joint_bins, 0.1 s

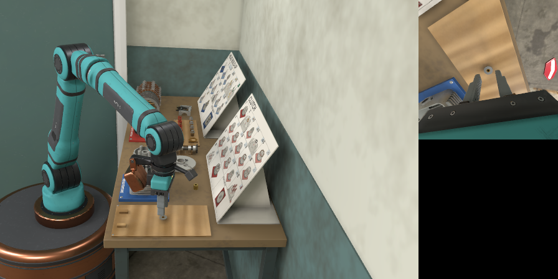R joints 63 16 86 0 78 137, 412 -674 44, 0 1 -100, -34 -94 -1, 32. Camera 265 -1710 776, 23 87 -44, 97 -22 7

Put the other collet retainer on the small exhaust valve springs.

128 129 130 128 126 128 75
